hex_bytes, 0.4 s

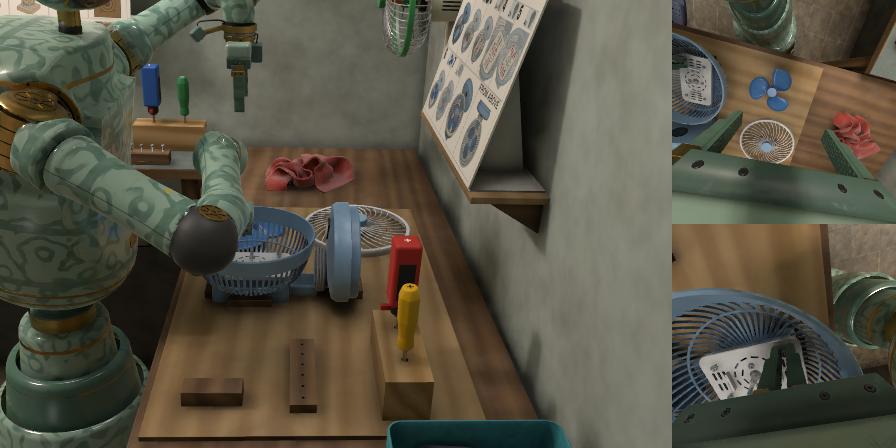R -183 619 1114, -1 100 0, -100 -1 -4, 8. L -183 391 1421, 0 100 0, -6 0 100, 110. Base. Camera 700, 2 43 90, 100 -4 0

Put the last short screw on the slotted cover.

80D7FC7FE800800800D18800800800800800800000800800800
